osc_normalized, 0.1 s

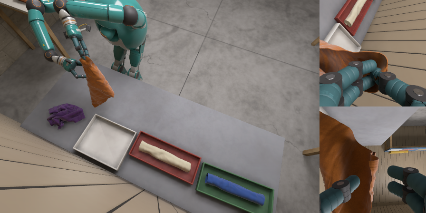R 551 113 239, -8 96 -28, -100 -9 -2, 36, tips 0 -26 145, 12 27 146, -12 27 146. L 588 225 479, 55 64 -54, 47 30 83, 0, tips 0 6 146, 12 -3 147, -12 -3 148. Base. Camera 940 769 1116, -39 -15 -91, -42 91 2

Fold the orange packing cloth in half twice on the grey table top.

[0.003, 0.013, -0.003, 0.014, -0.005, 0.013, 0.42, 0.000, 0.000, 0.000, 0.000, 0.000, 0.000, 0.000, 0.000, 0.000, 0.000, 0.000, 0.000, 0.000, 0.000, 0.000, 1.00, 0.000, 0.000, 0.000, 0.000, 0.000, 0.000, 0.000, 0.000, 0.000, 0.000, 0.000, 0.000]
